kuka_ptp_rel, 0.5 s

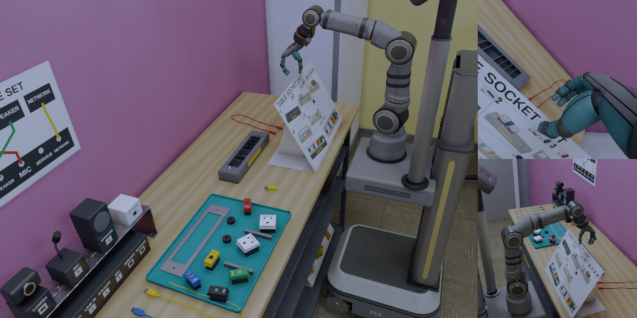R joints 13 -9 12 87 2 74 -1, 425 19 299, -17 0 -99, 99 0 -17, 38, tips 13 13 105, 18 64 106, 4 64 105. Torso joints 444. Base. Camera -65 1405 900, 40 -73 -56, -90 -43 -10

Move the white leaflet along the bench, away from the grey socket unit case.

PTP_REL {A1 -0.54, A2 -4.77, A3 -0.66, A4 13.38, A5 1.32, A6 -8.65, A7 -1.25}
GRIP(7.4)
SET_thumb({thumb_x 1.5, thumb_y 18.3, thumb_z -5.0})
SET_index({index_x 0.0, index_y -13.3, index_z -3.8})
SET_middle({middle_x 0.0, middle_y -4.9, middle_z -1.4})
